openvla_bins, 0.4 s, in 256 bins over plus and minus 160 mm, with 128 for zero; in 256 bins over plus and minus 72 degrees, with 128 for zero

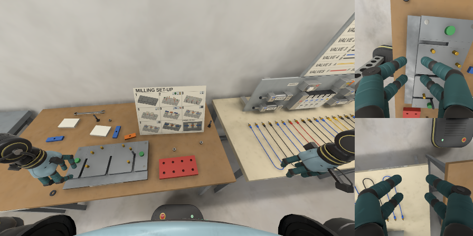R 450 200 455, 0 64 76, -100 0 0, 40, tips 19 -28 131, 19 28 131, -19 28 131, -19 -28 131. L -449 220 479, 0 64 77, -18 -75 63, 22, tips 19 19 131, 19 -19 131, -19 -19 131, -19 19 131. Base. Head 0 50. Camera 668, 0 -65 -76

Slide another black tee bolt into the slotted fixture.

127 128 128 128 128 128 91 128 128 128 128 128 128 128 128 128 128 128 128 127 128 128 128 128 128 51 128 128 128 128 128 128 128 128 128 128 128 128 135 148 139 128 128
